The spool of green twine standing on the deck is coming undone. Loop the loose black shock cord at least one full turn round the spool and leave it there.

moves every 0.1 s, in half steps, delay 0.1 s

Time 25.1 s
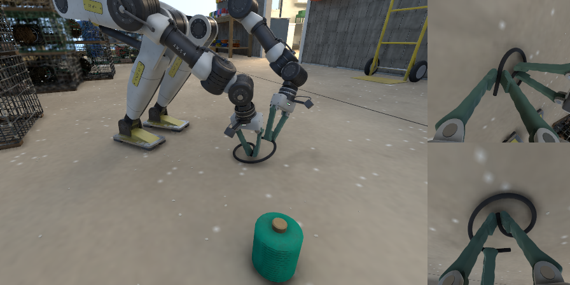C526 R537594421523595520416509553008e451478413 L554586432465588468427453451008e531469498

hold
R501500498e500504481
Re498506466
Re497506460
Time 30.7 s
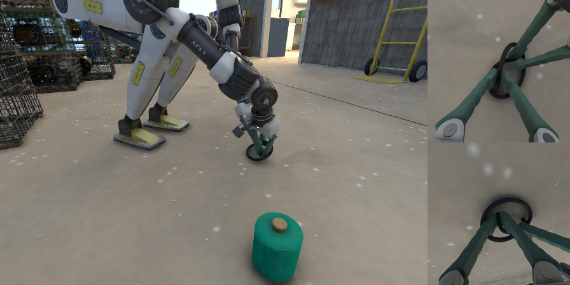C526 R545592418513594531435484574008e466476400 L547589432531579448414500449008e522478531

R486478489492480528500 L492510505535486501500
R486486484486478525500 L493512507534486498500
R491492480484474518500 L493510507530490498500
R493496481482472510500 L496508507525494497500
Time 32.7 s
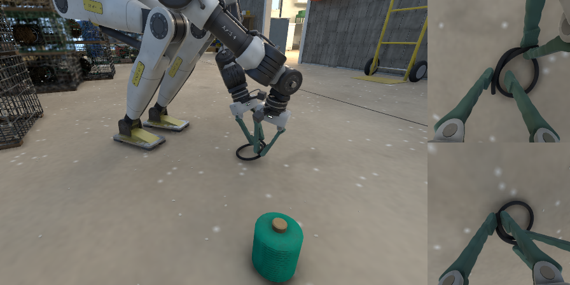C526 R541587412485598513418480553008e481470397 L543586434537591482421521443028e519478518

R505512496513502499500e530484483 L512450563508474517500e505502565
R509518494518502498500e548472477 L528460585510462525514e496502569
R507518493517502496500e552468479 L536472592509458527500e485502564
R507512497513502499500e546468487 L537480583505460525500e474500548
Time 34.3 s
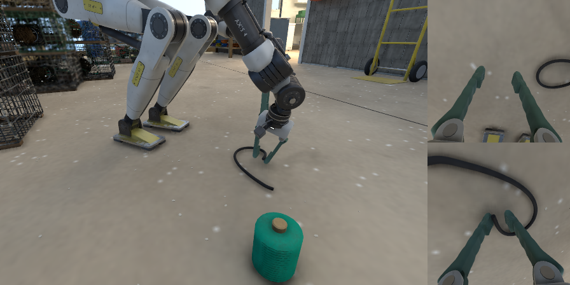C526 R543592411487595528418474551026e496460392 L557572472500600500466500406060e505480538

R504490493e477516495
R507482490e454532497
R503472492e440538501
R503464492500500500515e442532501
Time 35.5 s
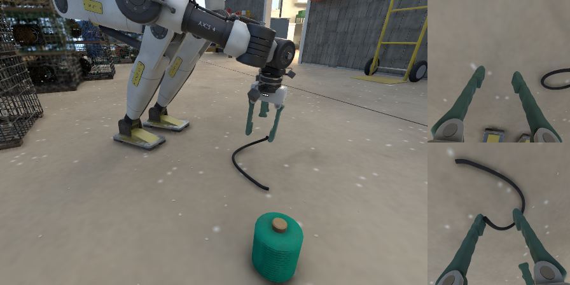C526 R539570412495599509412492547068e463477395 L557572472500600500466500406060e505480538

R485472516487492491500e462508492
R493488507
hold
R500500500
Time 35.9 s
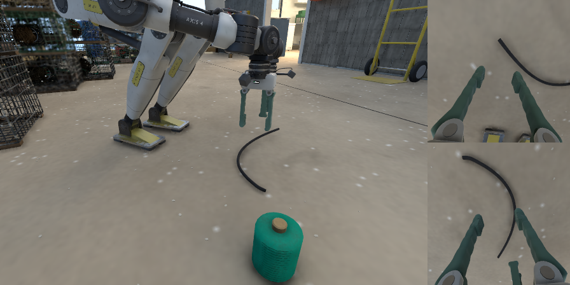C526 R536564415500600500410500543070e453479393 L557572472500600500466500406060e505480538

hold
R500500500500498500500 L500500500500502500500
R499502497500490500500 L500502500500514500500
R498504492500480500500e498500499 L503504499500530500500
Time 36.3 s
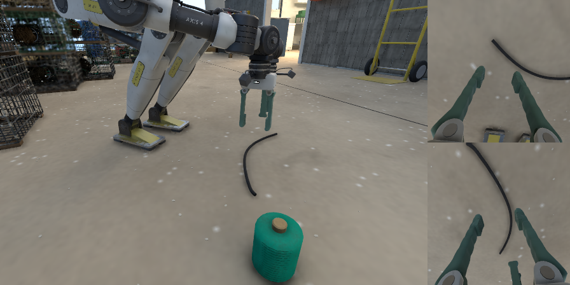C526 R536564415500600501409500542070e453479394 L557572472500600500464500407060e505480538

R497508486500462500500 L507506500500556500500
R496512483500446500497 L507506500500580500497
R496514481498436499500 L507508500500592500500
R494514480500432500500 L507510500499596502500
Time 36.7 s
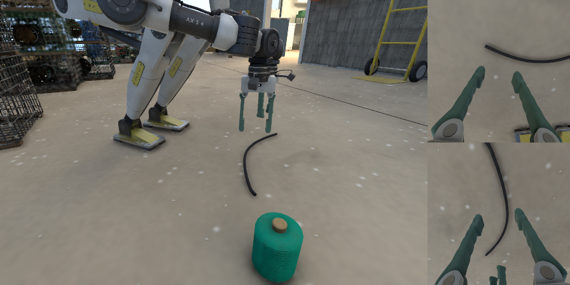C526 R535566413500600500401500517070e454479391 L558573472501600500432501427060e512479540

R492514478500432500500 L510508499501598503500
R496512481502434501497 L510508499501598503500
R494514480501434503500e527488458 L510508499500598500500
R495514478502432501500e529486455 L507510500500598500500
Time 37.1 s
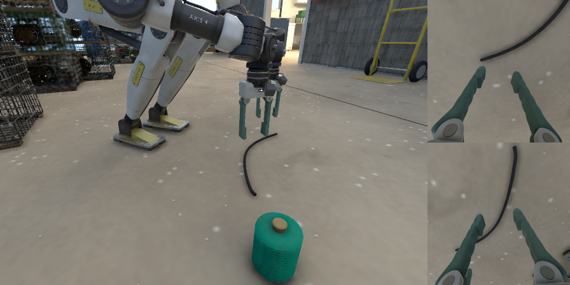C526 R534569408500600500408500461064e457477384 L560575472501600500400501500057e526476541

R494514477500432500500 L507510500501598503500
R494514480500434500500 L510508499501598503497
R494514480502434501500 L510508499499598502500
R495514478502434501496 L510508499500598500500
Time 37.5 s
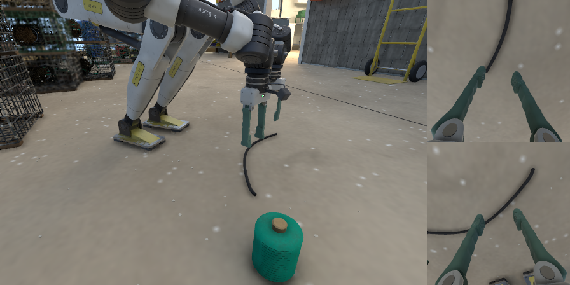C526 R533572403501600500438500421064e462474374 L562577472500600500426500567057e540470541

R497512479500434500500 L509508501500598500500
R494514480500432500495e529478462 L508508498500598500500
R494514480500432500500 L508510498500598500500
R494514477500432500500 L510508499502598501500
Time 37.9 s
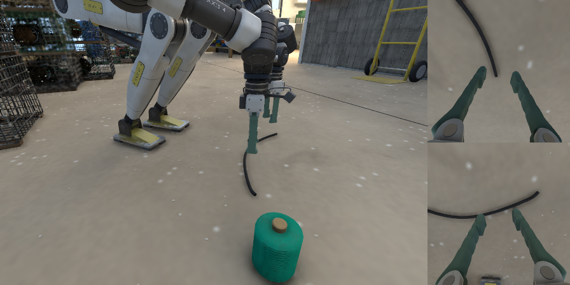C526 R532575399501600500484500401059e467470366 L564579471501600500490500600054e551465538

R494512480502432501500 L509508501502598501500
R494514480502434501497 L508508498499598502497
R496514481500434500500 L509510501499598502500
R495514478500432500500 L510508499500598500500
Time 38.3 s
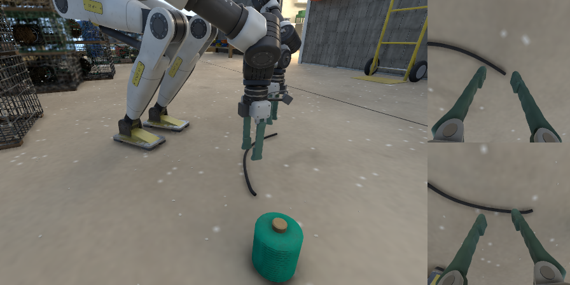C526 R530578394500600500534500406056e472466359 L566581472500600500559500581054e560459533

R495512478500432500500e527476477 L508508498500598500500
R494512480500434500497 L507508500500600500500
R494514480500434500500 L509508501500600500500
R494514480500432500500 L510508499502598501500
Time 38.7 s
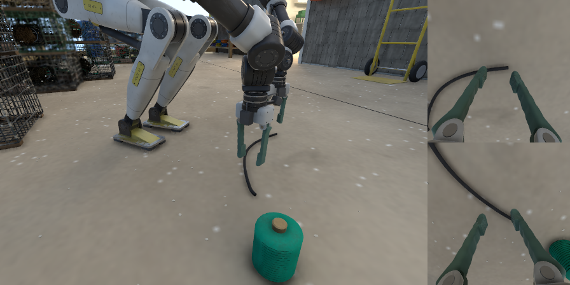C526 R529581390500600500571500430053e477461355 L567582472501600500596500529051e566454527

R496512481500432500500 L508508498502598501500
R496514481500434500500 L507508500500596500500
R496512481500440500500 L507508500500588500500
R496510483500448500497 L509506501500576500500
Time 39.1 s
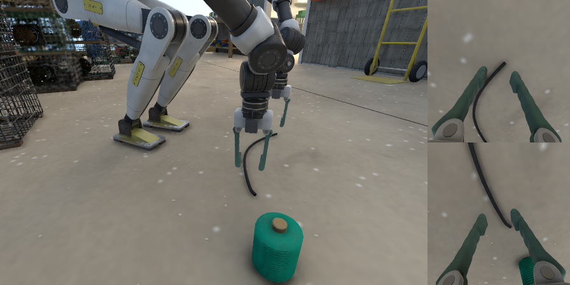C526 R528584385500600500598500478053e480458352 L569585471501600500587499450051e570449520

R496506488500462500500 L506504499500554500500
R497504493500478500500 L503504499500534500500
R499502497500490500500 L501502498500516500500
hold
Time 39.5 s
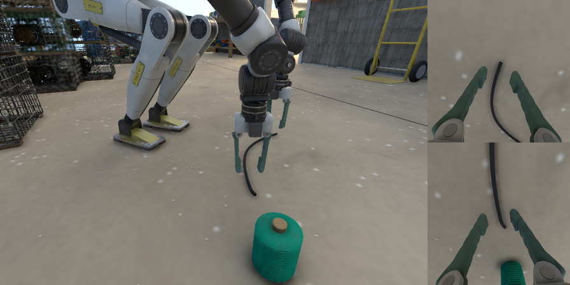C526 R527585383500600500600500502050e483456351 L571586471501600500563499422051e572446515

hold
hold
hold
hold
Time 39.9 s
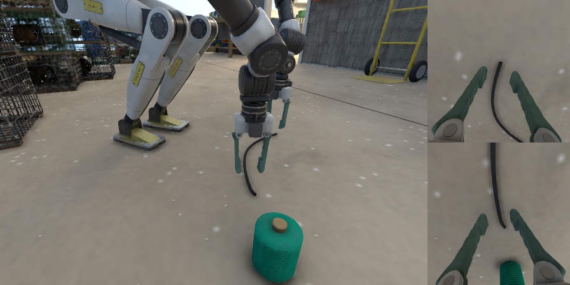C526 R527585383500600500600500503050e483456351 L570585471501600500563500422051e572446515

R500512500500502500496 L500512500500502500494
R499526497500502500487 L500526500500504500485
R498538499500502500500 L500538500500504500500
R501544498500502500493 L501542498500504500482
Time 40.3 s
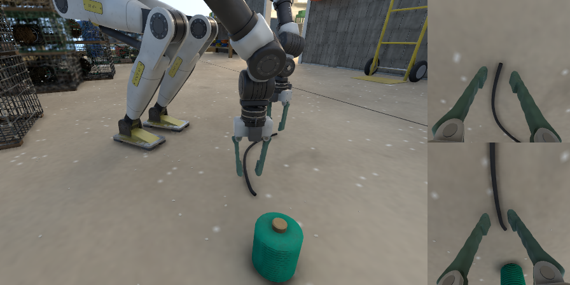C526 R527589383500600500600500502037e483457354 L570589471500600500561500421045e570448513

R500540500 L501538498
R500530500 L503530499
R500518500 L500520500
R500510500 L498512499
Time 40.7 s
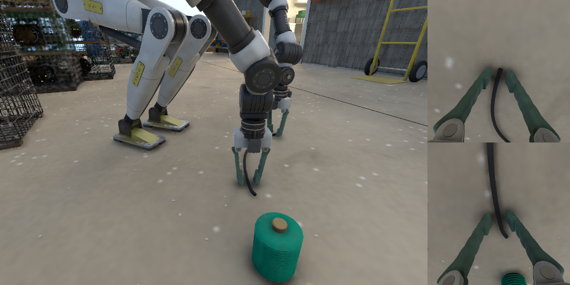C526 R527597383500600500600500501032e484460362 L571597471500600500560500420032e563453508

hold
L502502501500500500497
R498502499500500500497
R498502499500500500490 L502502501500500500490
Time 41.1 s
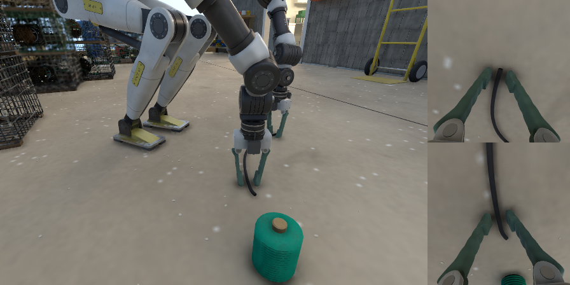C526 R527597383500600500600500501032e485461363 L570597471500600500560500420032e562454508

R498502499500500500490 L502502501500500500490
R500502500500500500475 L500500500500500500478
hold
hold
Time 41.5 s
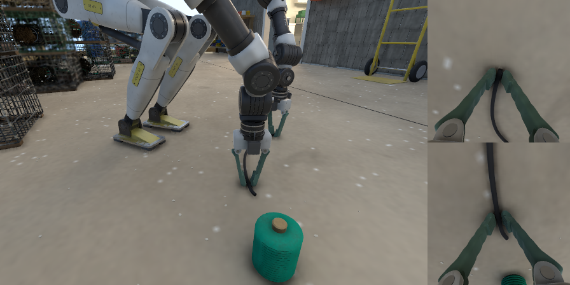C526 R527598383500600500600500501009e484461363 L571598471500600500560500420009e562454508

L500500500
hold
hold
hold
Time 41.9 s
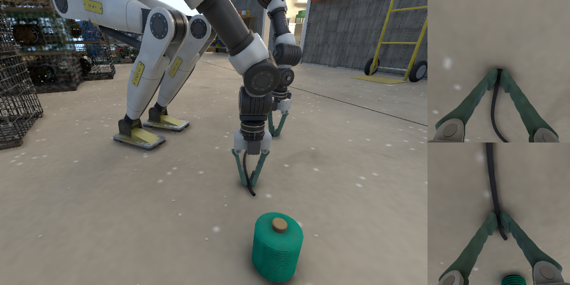C526 R527598383500600500600500501008e484461363 L571598471500600500560500420007e562454508

hold
hold
hold
hold
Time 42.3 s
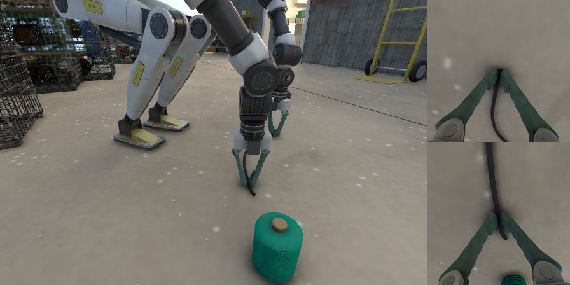C526 R527598383500600500600500501008e484461363 L571598471500600500560500420007e562454508

hold
hold
hold
hold
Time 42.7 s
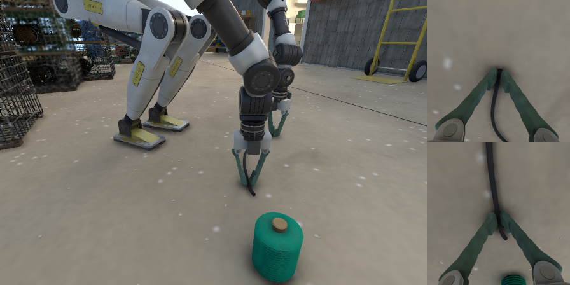C526 R527598383500600500600500501008e484461363 L571598471500600500560500420007e562454508

hold
hold
hold
hold
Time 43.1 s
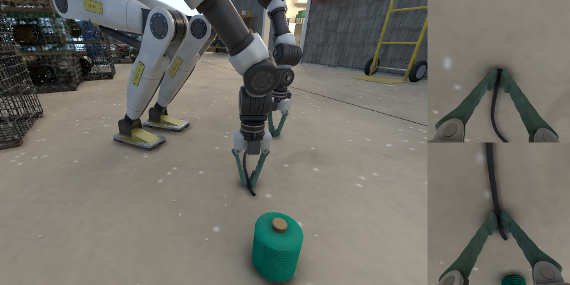C526 R527598383500600500600500501008e484461363 L571598471500600500560500420007e562454508

hold
hold
hold
hold
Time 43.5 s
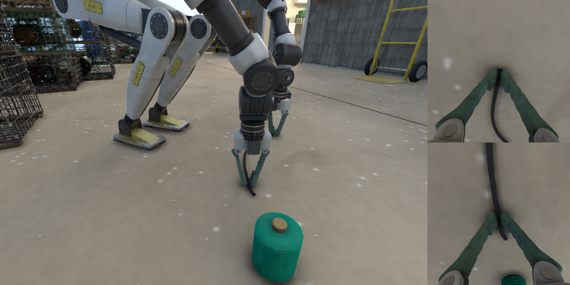C526 R527598383500600500600500501008e484461363 L571598471500600500560500420007e562454508

hold
hold
hold
hold
